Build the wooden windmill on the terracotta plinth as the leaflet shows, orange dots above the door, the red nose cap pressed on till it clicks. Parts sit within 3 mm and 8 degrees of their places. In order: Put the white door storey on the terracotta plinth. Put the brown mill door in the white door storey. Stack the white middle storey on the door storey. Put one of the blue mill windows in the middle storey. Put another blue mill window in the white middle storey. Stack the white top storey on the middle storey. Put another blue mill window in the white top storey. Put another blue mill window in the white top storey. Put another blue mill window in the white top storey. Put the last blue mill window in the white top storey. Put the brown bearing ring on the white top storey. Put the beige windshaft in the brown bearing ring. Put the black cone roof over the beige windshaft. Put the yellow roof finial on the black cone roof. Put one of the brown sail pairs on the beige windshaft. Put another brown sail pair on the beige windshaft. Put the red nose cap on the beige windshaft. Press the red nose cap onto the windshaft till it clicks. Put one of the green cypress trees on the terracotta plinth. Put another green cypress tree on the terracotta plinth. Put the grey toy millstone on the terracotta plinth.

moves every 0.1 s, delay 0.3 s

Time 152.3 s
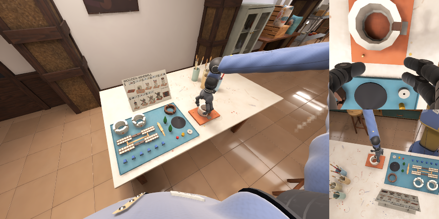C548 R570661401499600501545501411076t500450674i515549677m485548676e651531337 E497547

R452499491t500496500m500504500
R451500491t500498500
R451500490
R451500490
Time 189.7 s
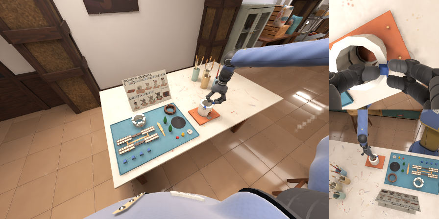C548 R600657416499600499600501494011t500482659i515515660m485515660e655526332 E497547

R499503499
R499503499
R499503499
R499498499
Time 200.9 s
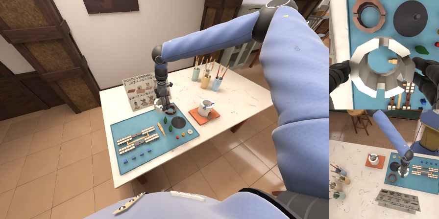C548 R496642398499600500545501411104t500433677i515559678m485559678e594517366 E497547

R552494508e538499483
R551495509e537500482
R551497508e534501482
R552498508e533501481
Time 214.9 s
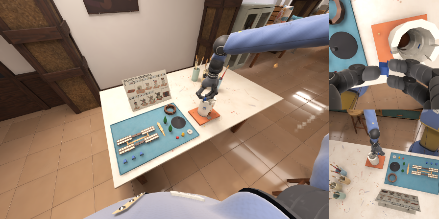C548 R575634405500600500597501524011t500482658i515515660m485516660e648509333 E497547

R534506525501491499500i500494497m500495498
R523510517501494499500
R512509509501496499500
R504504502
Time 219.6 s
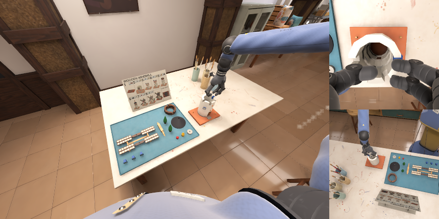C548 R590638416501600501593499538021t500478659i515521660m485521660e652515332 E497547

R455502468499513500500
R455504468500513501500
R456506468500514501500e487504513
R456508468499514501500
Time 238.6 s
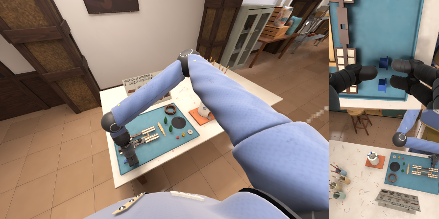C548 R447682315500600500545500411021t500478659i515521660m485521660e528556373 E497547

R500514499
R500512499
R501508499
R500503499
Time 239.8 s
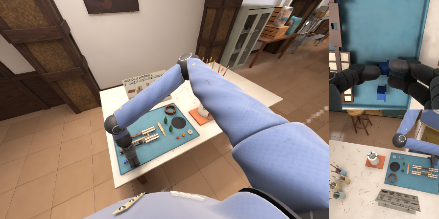C548 R448688315500600499545499411011t500483659i515517660m485516660e528560373 E497547

Rt500504496i500497497m500497497
Rt500506496i500496497m500496497
Rm500496498
Ri500495498m500495498
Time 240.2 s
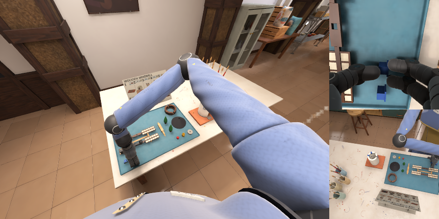C547 R447688315500600499545499411011t500482659i515515661m485515660e528560373 E497547

Rt500506497
hold
R500498499
R500487500
R502475502
R512470507500501500500
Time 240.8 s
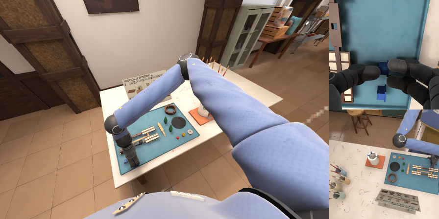C548 R447688315500600499545499411011t500482659i515515660m485515660e528560373 E497547

R522471513500503500500
R532473519500503500500
R538475523500503500500
R540476525500504499500e554475503
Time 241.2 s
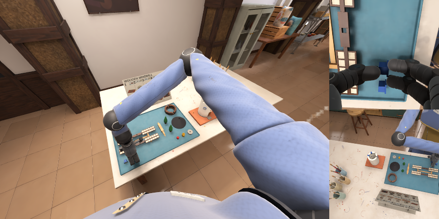C547 R450680316499600499544500410011t500482659i515515660m485515660e533553374 E497547

R540478525500504499500e554476500
R541480525500504499500e558480498
R541481525500504499500e558483495
R541481526500505499500e557483492
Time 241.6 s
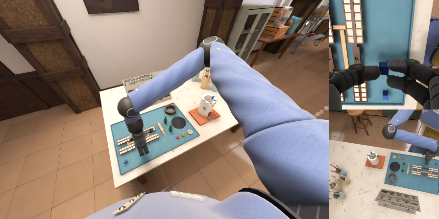C548 R465669326499600500539500408011t500482659i515515660m485515660e553543376 E497547

R541481525499505499500e556484489
R541480526500505499500e557484487
R542482525500505499500e555486484
R542481525500505499500e554487482
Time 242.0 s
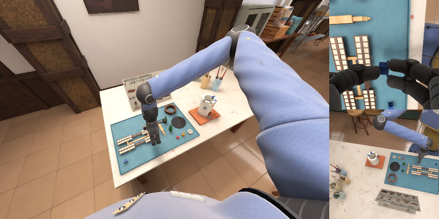C548 R484660338499600500533500406011t500482659i515515660m485515660e578534374 E497547

R541481525500505499500e553487480
R541481526501505499500e551487478
R541482525500505499500e547490477
R541482526500506499500e546491476
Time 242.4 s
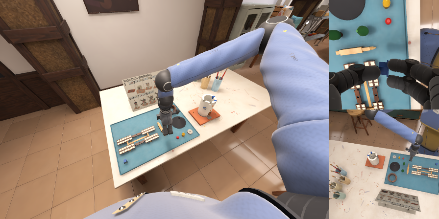C548 R502652349499600499526499403011t500482659i515515660m485515660e602527367 E497547

R541483525500506499500e541481474
R542484525500505499500e534474473
R542484526500505499500e535481473
R542485526501505500500e536493473
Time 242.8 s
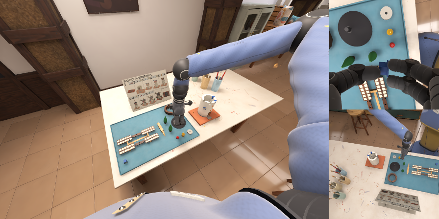C548 R518645360499600499519499402011t500482659i515515660m485515660e622522356 E497547

R543487526501505500500
R543489526500505499500
R543490527500505499500
R543492527501504499500e523501480
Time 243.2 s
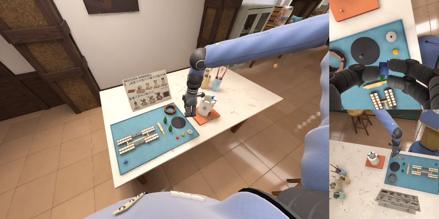C548 R539638373499600499510500401011t500482659i515515660m485515660e637514344 E497547

R543494526501504499500e521501481
R544497526500504499500e518504484
R544499526500504499500e515506487
R542502526501504499500e513507489
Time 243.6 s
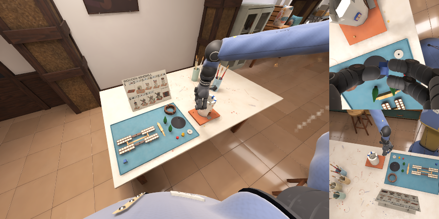C548 R556635384499600499504499400011t500482659i515515660m485515660e649515335 E497547

R540505524501503499500e510508492
R530509518501502499500
R519510511
R508507505501501499500
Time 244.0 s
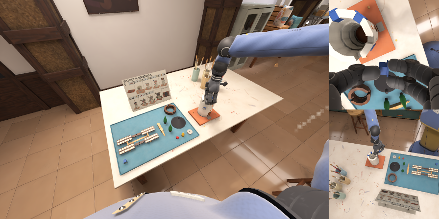C548 R578635397499600499497499400011t500482659i515515660m485515660e656517328 E497547

hold
hold
hold
hold
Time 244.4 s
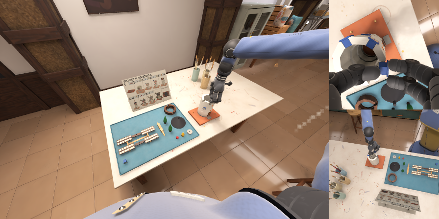C548 R587639403499600499495499400011t500482659i515515660m485515660e658519327 E497547

hold
R499499499
R498500499
R498501499
R498502498501500500500
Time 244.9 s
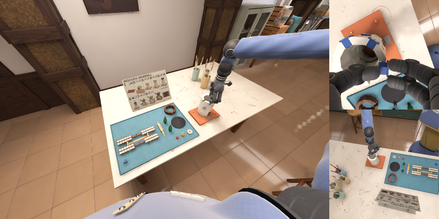C548 R588639403500600500495500400011t500482659i515515660m485515660e658519327 E497547

R498502498
R499503499
R499503499
R499503499
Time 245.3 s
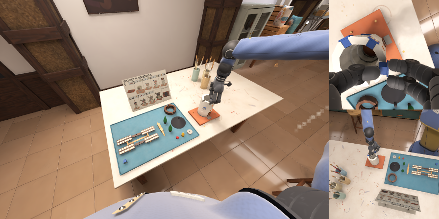C548 R587640403500600500495500400011t500482659i515515660m485515660e658520327 E497547

R499502499
R499502499
R499502499
R499502500
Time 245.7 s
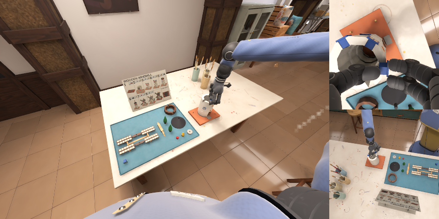C548 R587642403500600501495501400011t500482659i515515660m485515660e658521327 E497547

R499502500
R499503499
R499503498
R499503499
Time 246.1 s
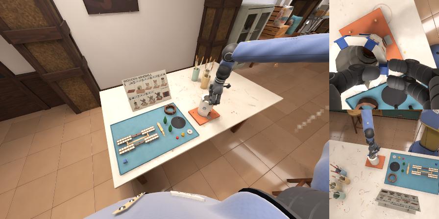C548 R587644404500600501495501400011t500482659i515515660m485515660e658522328 E497547

R499503499
R499503499
R499502499
hold
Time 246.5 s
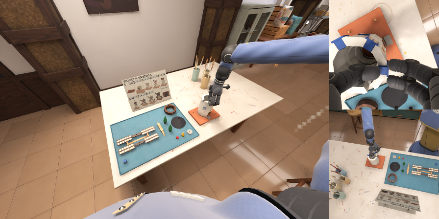C548 R587646404500600501495501400011t500482659i515515660m485515660e658523328 E497547

R499498499
hold
hold
hold
hold
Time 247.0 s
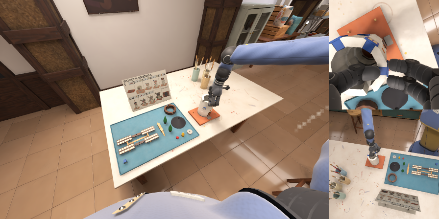C548 R587647404500600501495501400011t500482659i515515660m485515660e658524328 E497547

hold
Rt500505497i500496498m500496498
Rt500502499i500499499m500499499
Rt500499500i500501500m500501500
Rt500498500i500502500m500502500
Rt500496500i500504500m500504500
Ri500504500m500504500
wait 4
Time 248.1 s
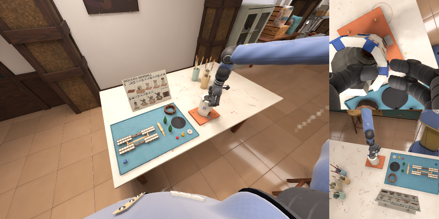C548 R587647404500600501495501400016t500480659i515518660m485518660e658524328 E497547

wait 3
R498498498
hold
R499498499
hold
R499497499
R497488498
R493480495500499500500t500499500i500501500m500501500
R482482488500498500500
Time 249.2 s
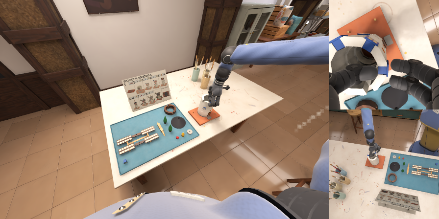C548 R587647403500600501495501400019t500478659i515520660m485520660e658524328 E497547

R470490481500498500500
R460498476500498500500e489498511
R454504472500497500500e485499515
R452507471499496500500e484500517
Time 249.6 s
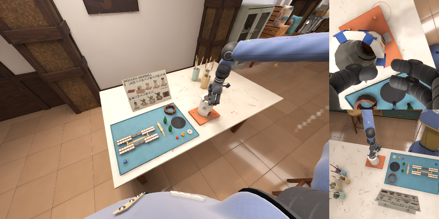C548 R583641401499600501496501400020t500478659i515520660m485520660e658521328 E497547

R452508471499496500500
R453509471500496500500
R453510470500495501500
R454511470499495501500e474505522
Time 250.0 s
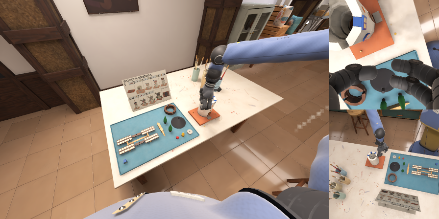C548 R565643390500600501501501400021t500477659i515521660m485521660e651520334 E497547

R453510471499495501500e471503523
R452510471500495500500e468507525
R453511471500495500500e466509525
R453511471500495501500e462509524
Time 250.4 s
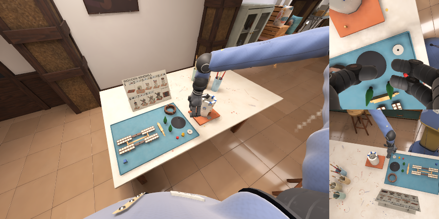C548 R548647379500600501507501400021t500477659i515521660m485521660e640521344 E497547

R453511471500495501500e461509523
R453510470500495501500e457511523
R453510470500495500500e455512523
R453511471499495500500e452512521
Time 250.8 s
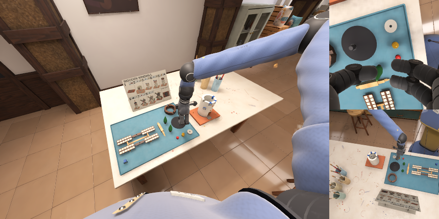C548 R525653365500600501515501401021t500477659i515521660m485521660e623523356 E497547

R453512471499495501500e451512518
R453511470500495501500
R454510470500495500500
R454511471500495500500
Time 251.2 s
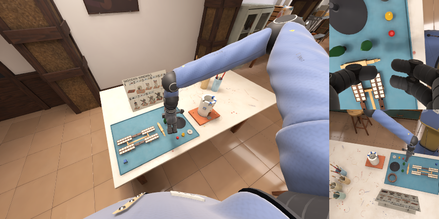C548 R505658352500600500522500403021t500477659i515521660m485521660e601527367 E497547

R453511471500495501500
R453511471500495501500e444514506
R453511471500495500500e443513504
R453511470500495500500e443515501
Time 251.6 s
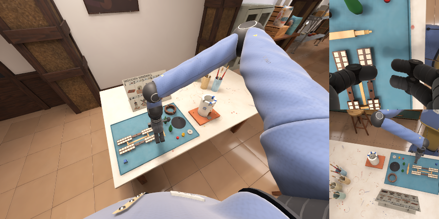C548 R485664340500600500530500405021t500477659i515521660m485521660e577533374 E497547

R453512470500496501500e444515498
R453512471500496501500e447518496
R454513471500496500500e446520493
R455516471500497500500e448521491
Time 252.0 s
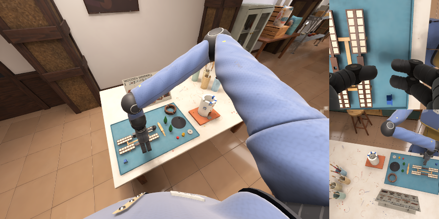C548 R465669327500600500537500407021t500477659i515521660m485521660e550538376 E497547

R457516473500497501500e452519489
R467517479500497501500e463517490
R478516486e476515493
R489510492e491510497
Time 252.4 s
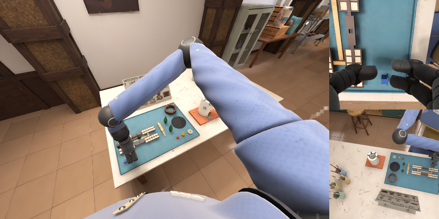C548 R448674316501600500542499409021t500477659i515521660m485521660e525545373 E497547

Re500504500
hold
hold
hold
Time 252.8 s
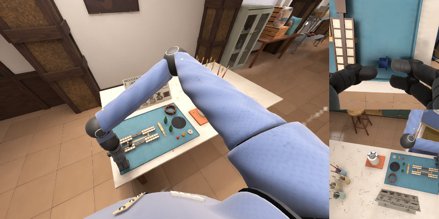C547 R435682308500600500544499410021t500477659i515521660m485521660e513552369 E497547

hold
hold
R501500500
hold
R500499499
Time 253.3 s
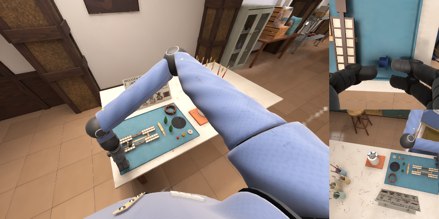C547 R435682308500600500544500410021t500477659i515521660m485521660e513552369 E497547

hold
hold
R500507499500499500500
R500514499
R500514499
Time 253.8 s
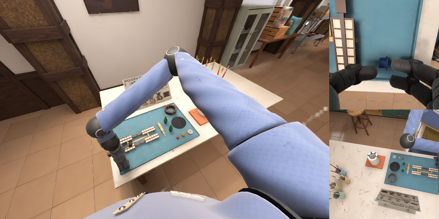C547 R435682308500600500544500410021t500477659i515521660m485521660e513552369 E497547

R501511499
R501506499
R500501499
hold
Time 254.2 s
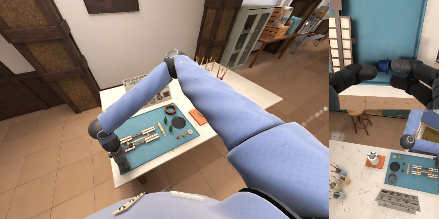C547 R435687308500600499545500411021t500477659i515521660m485521660e513555369 E497547

Rt500505500i500495500m500496500
Rt500506500m500495500
Ri500495500
Rt500504500i500495500m500495500
Rt500503500i500495500m500495500
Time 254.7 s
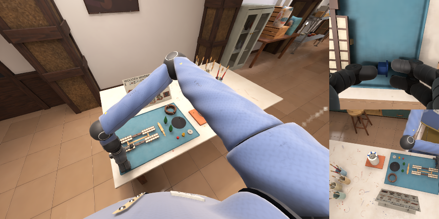C547 R435688308500600500545500411020t500478659i515520660m485520660e513557369 E497547

Rt500499499i500499499m500499499
Rt500502497i500498497m500498498
Rt500504496i500496497m500497497
Rt500506497
